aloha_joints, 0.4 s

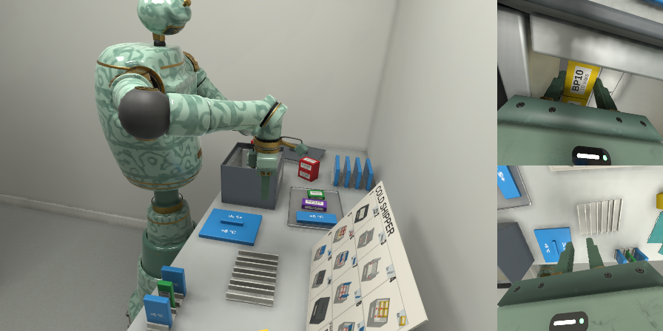R joints 108 67 -112 115 121 -97 75, 399 -332 1092, -1 -1 -100, 2 -100 1, 24. L joints 45 10 -65 95 89 -129 15, 382 10 932, 0 -1 -100, -99 16 0, 51. Torso joints 440. Base. Camera 402 -1016 1498, -6 90 -44, 100 8 2
[0.782, 0.170, -1.128, 1.650, 1.555, -2.258, 0.270, 0.46, 1.884, 1.167, -1.949, 2.009, 2.119, -1.697, 1.315, 0.22, 0.440, 0.000, 0.000, 0.000]

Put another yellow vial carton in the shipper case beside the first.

[0.786, 0.169, -1.128, 1.652, 1.561, -2.261, 0.275, 0.45, 1.884, 1.168, -1.949, 2.009, 2.119, -1.697, 1.315, 0.22, 0.440, 0.000, 0.000, 0.000]
